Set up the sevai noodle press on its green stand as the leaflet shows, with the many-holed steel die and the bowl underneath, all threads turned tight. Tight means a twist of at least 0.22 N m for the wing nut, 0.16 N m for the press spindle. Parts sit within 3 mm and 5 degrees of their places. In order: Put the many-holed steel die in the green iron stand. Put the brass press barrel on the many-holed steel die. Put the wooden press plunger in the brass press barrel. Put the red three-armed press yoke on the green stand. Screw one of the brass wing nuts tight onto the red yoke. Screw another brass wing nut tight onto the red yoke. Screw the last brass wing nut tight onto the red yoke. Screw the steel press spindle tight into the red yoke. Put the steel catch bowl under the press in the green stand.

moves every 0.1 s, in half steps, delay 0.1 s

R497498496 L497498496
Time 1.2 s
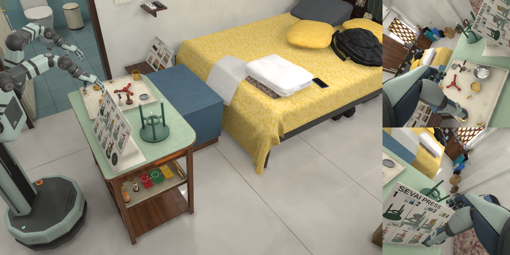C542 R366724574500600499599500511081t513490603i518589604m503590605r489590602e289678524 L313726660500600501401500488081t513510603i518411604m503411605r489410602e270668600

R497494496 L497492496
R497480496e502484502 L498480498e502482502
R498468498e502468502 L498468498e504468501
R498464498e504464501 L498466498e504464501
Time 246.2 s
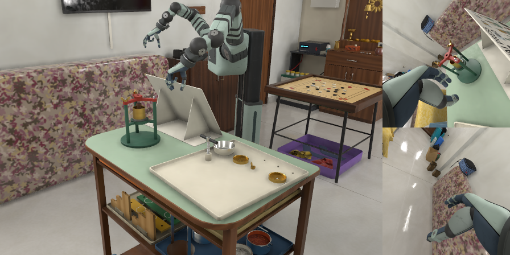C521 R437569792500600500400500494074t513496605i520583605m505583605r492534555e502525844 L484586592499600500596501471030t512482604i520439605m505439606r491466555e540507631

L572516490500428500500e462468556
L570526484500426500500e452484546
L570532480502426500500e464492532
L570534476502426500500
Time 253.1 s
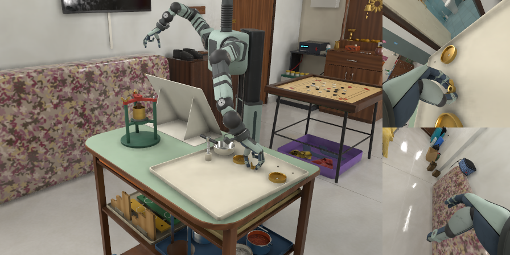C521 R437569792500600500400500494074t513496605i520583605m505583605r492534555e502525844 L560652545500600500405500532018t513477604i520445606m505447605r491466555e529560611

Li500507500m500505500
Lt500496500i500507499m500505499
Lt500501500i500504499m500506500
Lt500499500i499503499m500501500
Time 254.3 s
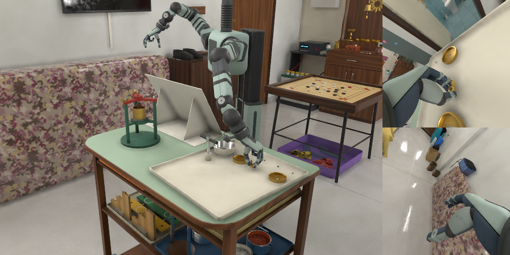C521 R437569791500600500400500494074t513496605i520583605m505583605r492534555e502525844 L559649545500600500405500533008t513473604i520452606m505453605r491466551e528558611

L448394540500512500500
L430394554498516500500r500499498
L418406562500518500500
L412418566500518500500
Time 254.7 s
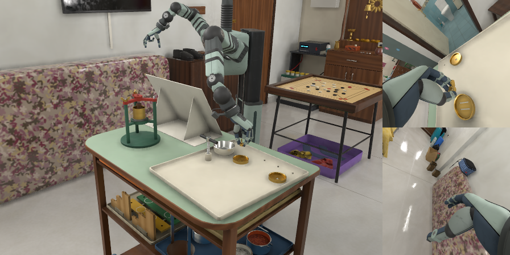C521 R437569792500600500400500494074t513496605i520583605m505583605r492534555e502525844 L547628554499600500409499541008t513473604i520452606m505453605r491466549e522536618

L408426566500520500500t501486496m500506498r500499499
L404432568500520500500
L402434570502520498500e458446586
L400440572502522498500e460456588
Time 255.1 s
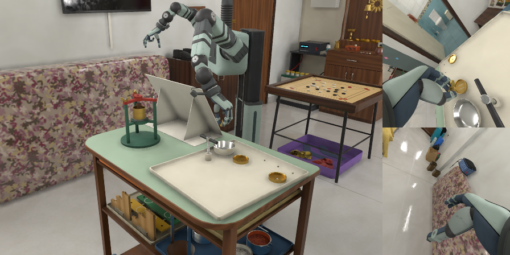C521 R437569792500600500400500494074t513496605i520583605m505583605r492534555e502525844 L527614568499600500416499554008t512473604i520452606m505453605r491465548e513519634

L400444572500522500500
L398446574500522500500
L400448574500522500500
L398452572502522500500
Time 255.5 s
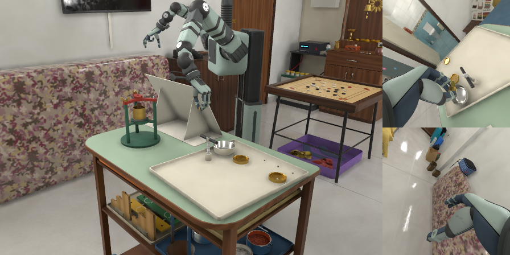C521 R437569792500600500400500494074t513496605i520583605m505583605r492534555e502525844 L505602583500600500425500567008t512473604i520452606m505453605r491465548e507511652

L396454572502522500500
L394456572500522500500
L396460574500524500500
L396466574500524500500
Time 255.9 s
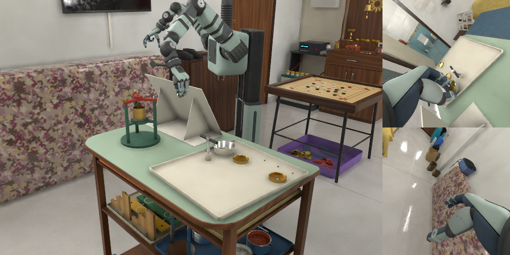C521 R437569792500600500400500494074t513496605i520583605m505583605r492534555e502525844 L483592598500600500437500578008t512473604i520452606m505453605r491465548e504507668

L398472572502522500500
L408486564502520502500
L422498552500516502500
L448514536500512500500
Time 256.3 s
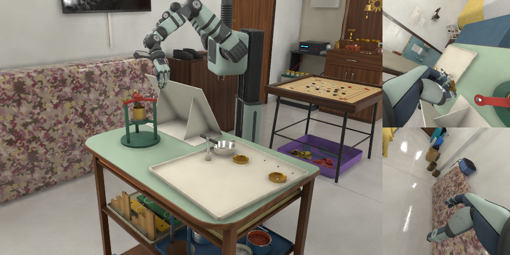C521 R437569792500600500400500494074t513496605i520583605m505583605r492534555e502525844 L462588613500600500450500586008t512473604i520452606m505453605r491465548e501509679

L470524520
L488522508502504500500
L498514500500502502500
hold
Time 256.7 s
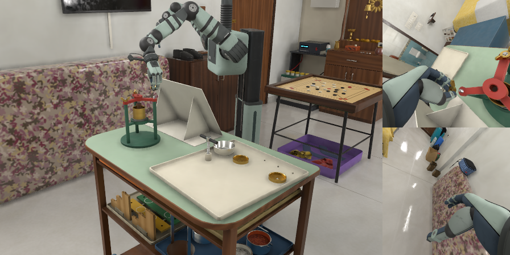C521 R437569792500600500400500494074t513496605i520583605m505583605r492534555e502525844 L456592617500600500454500589008t512473604i520452606m505453605r491465548e497513681

hold
hold
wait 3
L504502498
L506502496
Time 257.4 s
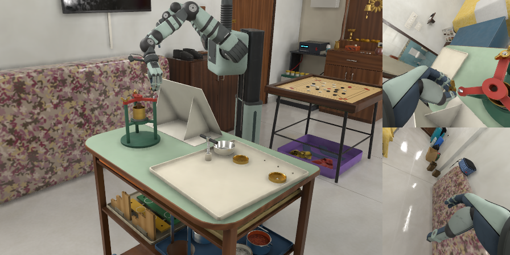C521 R437569792500600500400500494074t513496605i520583605m505583605r492534555e502525844 L456592617500600500454500589008t512473604i520452606m505453605r491465548e497513681

hold
hold
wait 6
L502500498
L502504498
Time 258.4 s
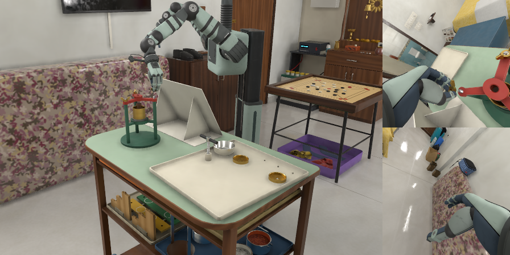C521 R437569792500600500400500494074t513496605i520583605m505583605r492534555e502525844 L456593616499600500454500589008t512473604i520452606m505453605r491465548e497513681

L502508498
L502510498
L502510498
L502510498
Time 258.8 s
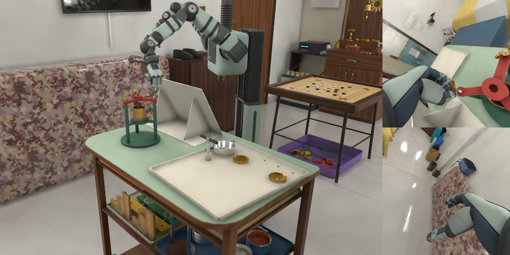C521 R437569792500600500400500494074t513496605i520583605m505583605r492534555e502525844 L456594616500600500454500589008t512473604i520452606m505453605r491465548e497513680

L502510498
L502510496
L502510496
L502508498
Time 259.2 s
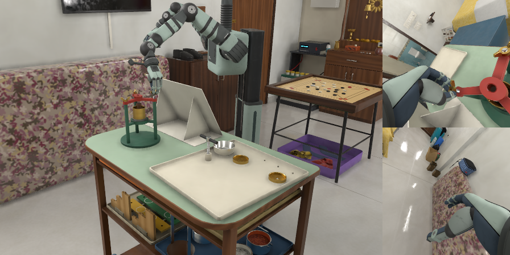C521 R437569792500600500400500494074t513496605i520583605m505583605r492534555e502525844 L456597616499600500454500589008t512473604i520452606m505453605r491465548e496514680

L502506500
L504506500
L504506498
L504504498
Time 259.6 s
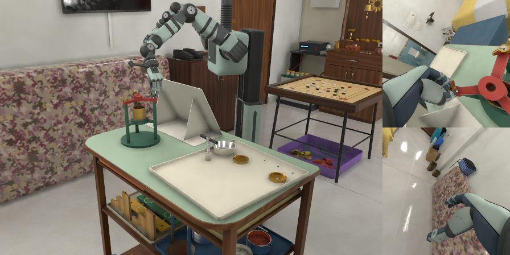C521 R437569792500600500400500494074t513496605i520583605m505583605r492534555e502525844 L456598616500600500454500589008t512473604i520452606m505453605r491465548e495515679

L502504498
L502506498
L502506498
L502506498
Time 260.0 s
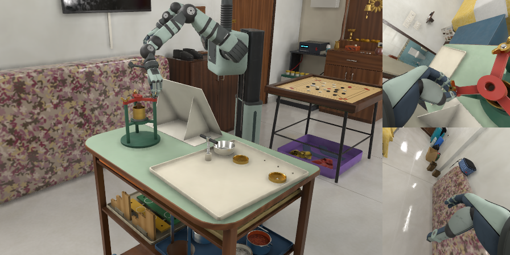C521 R437569792500600500400500494074t513496605i520583605m505583605r492534555e502525844 L456600616500600500454500589008t512473604i520452606m505453605r491465548e495516679

L504504498
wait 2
Lt501491497i499505498m500503498
Lt500498500i500501500m500501500
Lt500501500i500499500m500499500
hold
Lt500500499i500499500m500499500
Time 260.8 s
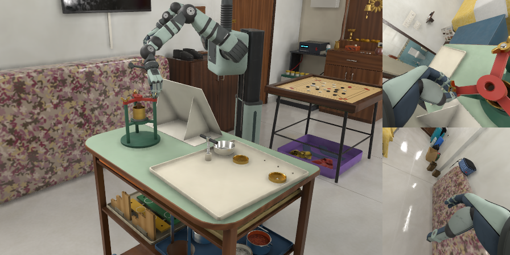C521 R437569792500600500400500494074t513496605i520583605m505583605r492534555e502525844 L456600616499600500454500589010t512475605i520451606m505453605r491465548e495516679

L506498498t500501500i500499500m500498500
L508496498t500504500i499495500m500495500
L514494496t501507500i499490499m500490500r500501503
L522492494t501510499i500489499m500488500r500501505
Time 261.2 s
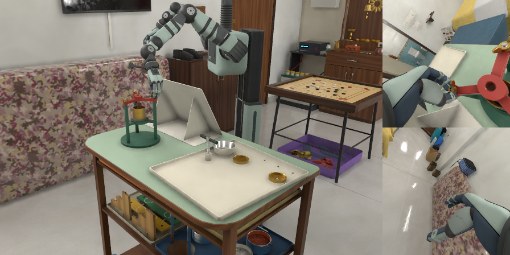C521 R437569792500600500400500494074t513496605i520583605m505583605r492534555e502525844 L456600616500600500454500589015t512477605i520449606m505450605r491465548e495516679

L530492490t501510500i500489500m500488500
L532494484t500510500i501489500m500488500r500501504
L532498478t500510500i500490500m500489500r500501503e504496496
L526500466t499507500i500493500
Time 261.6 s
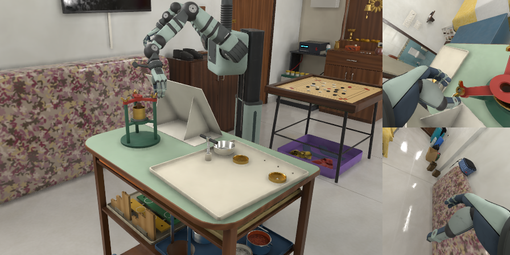C521 R437569792500600500400500494074t513496605i520583605m505583605r492534555e502525844 L461599614499600500454500589042t514490605i520435606m505436605r491466553e497513678

L516500456t498504500
L500500454
L482500460t500497500
L468500476t501494500
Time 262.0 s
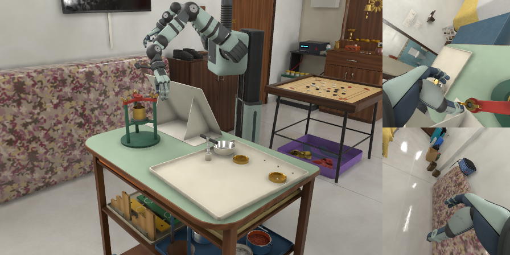C521 R437569792500600500400500494074t513496605i520583605m505583605r492534555e502525844 L464599607500600500454500589060t511501604i520429606m505429605r491467555e497514675

L460500490t504494501
L460500508t505495501r500500501
L464500524t507497501
L480500538t506500500
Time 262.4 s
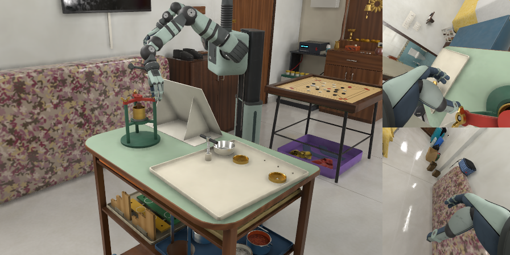C521 R437569792500600500400499494074t513496605i520583605m505583605r492534555e502525844 L457599604500600500454500589052t509494604i520429606m505429605r491467555e494518672

L496500546t505502500
L516500542t502504500
L532498532t499505500
L542498516t497505500
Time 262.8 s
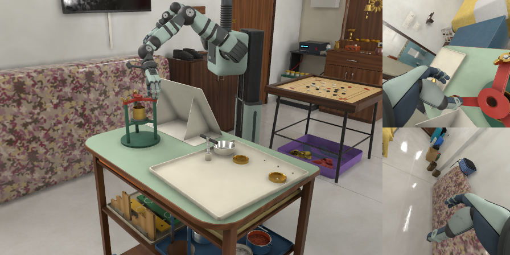C521 R437569792500600500400500494074t513496605i520583605m505583605r492534555e502525844 L455599612499600500454500589051t518492605i520429606m505429605r491467556e494517677

L544500500t496504500
L538500482t494503499
L530500470t494501499
L516500460t494498499
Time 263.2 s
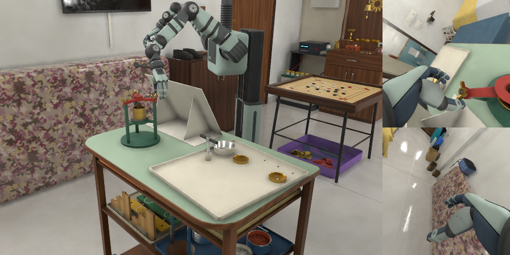C521 R437569792500600500400500494074t513496605i520583605m505583605r492534555e502525844 L462599613499600500454500589057t516498605i520429606m505429605r491467556e498513678

L502500456
L484500460t497496500
L470500470t500496501
L462500488t502496501
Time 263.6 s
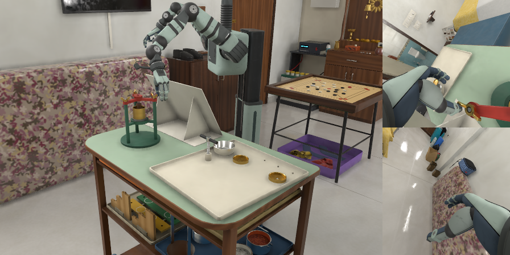C521 R437569792500600500400500494074t513496605i520583605m505583605r492534555e502525844 L463599605500600500454500589057t508498604i520429606m505429605r491467556e496515673

L460500504t505496501
L466500522t506498501
L476502536t507500501
L492500544t506502500
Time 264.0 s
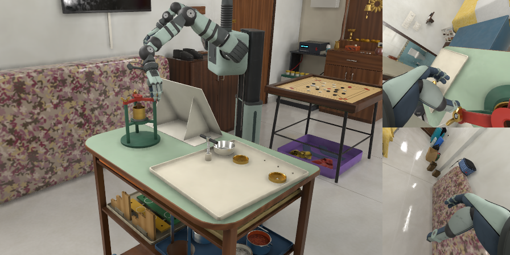C521 R437569792500600500400500494074t513496605i520583605m505583605r492534555e502525844 L456599605500600500454500589050t509491604i520429606m505429605r491467556e494519673

L510500544t504504500
L528498534t501505499
L540500522t499505499
L544498504t497505499
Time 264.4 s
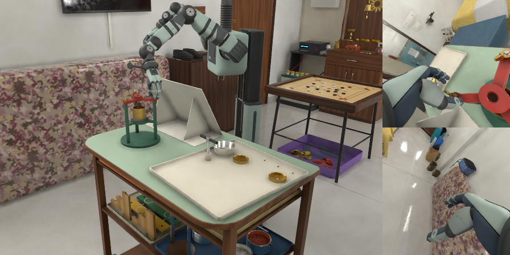C521 R437569792500600500400500494074t513496605i520583605m505583605r492534555e502525844 L456599613499600500454500589051t517493605i520429606m505429605r491467556e495516677

L542500488t496504500
L534500470t495502500
L520500460t495499500
L504500456t495497500
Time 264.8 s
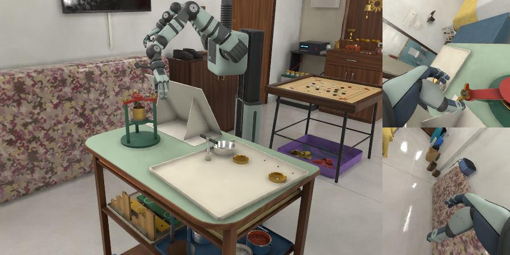C521 R437569792500600500400500494074t513496605i520583605m505583605r492534555e502525844 L463599612499600500454500589059t516500604i520429606m505429605r491467556e498512677

L488500460t496496500
L472500470t499495500
L462500482t502495501
L460500500t504495501
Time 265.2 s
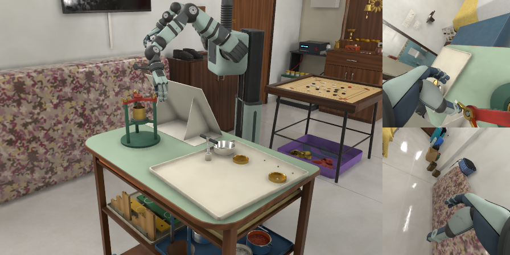C521 R437569792500600500400500494074t513496605i520583605m505583605r492534555e502525844 L462599604500600500454500589057t507498604i520429606m505429605r491467556e496516672

L462500518t506497501
L474500534t507499501
L488500542t506502500
L508500542t505504500
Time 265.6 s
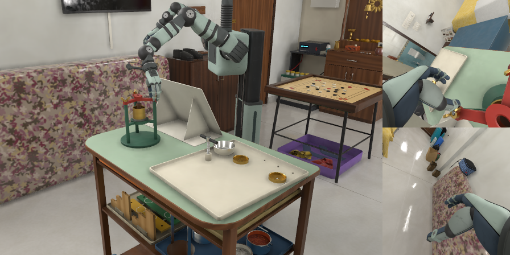C521 R437569792500600500400500494074t513496605i520583605m505583605r492534555e502525844 L455600606500600500454500589049t511491605i520429606m505429605r491467556e493519673

L524500538t502505500
L538498524t499505500e512480522
L544498508t497505500
L542500490t496504499
